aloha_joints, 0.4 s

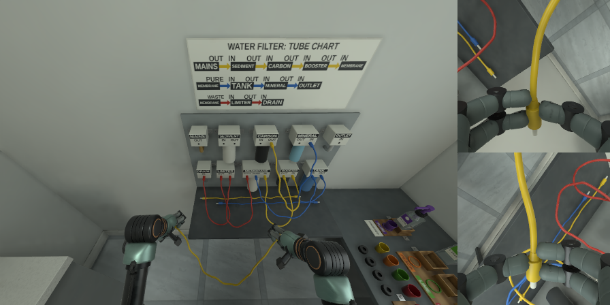R joints -29 -2 140 12 -82 -43, 360 -183 229, 47 23 -85, 60 62 50, 6, tips 0 -12 130, 12 10 130, -12 12 131. L joints -15 -3 131 0 -91 -42, 412 218 219, 41 -4 -91, -69 64 -34, 6, tips 0 13 130, 12 -10 130, -12 -11 131. Torso joints 891. Base. Head 0 41. Camera 137 -2 861, 75 0 -66, 0 -100 0
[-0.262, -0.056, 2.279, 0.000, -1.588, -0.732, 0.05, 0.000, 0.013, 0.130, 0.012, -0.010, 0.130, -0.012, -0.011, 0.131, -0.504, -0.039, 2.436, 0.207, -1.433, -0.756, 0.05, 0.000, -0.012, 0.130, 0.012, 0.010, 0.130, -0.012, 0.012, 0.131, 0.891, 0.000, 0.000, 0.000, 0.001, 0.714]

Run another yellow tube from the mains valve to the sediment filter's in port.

[-0.260, -0.058, 2.276, -0.002, -1.590, -0.734, 0.00, 0.000, -0.004, 0.118, 0.012, 0.004, 0.122, -0.012, 0.005, 0.122, -0.501, -0.035, 2.435, 0.211, -1.434, -0.752, 0.00, 0.000, 0.005, 0.117, 0.012, -0.003, 0.122, -0.012, -0.003, 0.122, 0.891, 0.000, 0.000, 0.000, 0.001, 0.716]
